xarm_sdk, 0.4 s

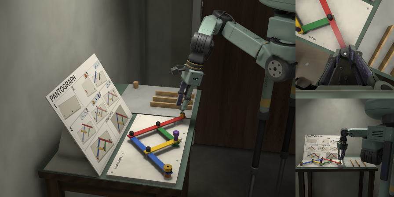R 593 -177 87, 21 -10 -97, -43 -90 0, 23. Base. Camera 1481 759 706, -55 -72 -42, -79 61 0
arm.set_servo_cartesian([593.3, -177.1, 86.9, -179.8, -13.6, -25.8])
arm.set_gripper_position(165)
base.move(0.0, 0.0, 0.0)

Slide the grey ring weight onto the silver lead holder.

arm.set_servo_cartesian([593.2, -177.1, 87.1, -179.8, -13.6, -25.8])
arm.set_gripper_position(258)
